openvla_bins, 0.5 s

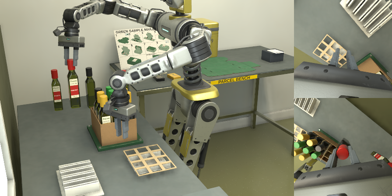R -343 -158 1653, -5 98 17, -92 -11 37, 33. L -92 133 1357, 3 94 35, -76 -21 61, 22. Base. Camera 1522, -3 -94 -35

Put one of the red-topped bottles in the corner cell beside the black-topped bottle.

196 97 111 128 128 128 53 128 128 128 128 128 128 51 128 128 128
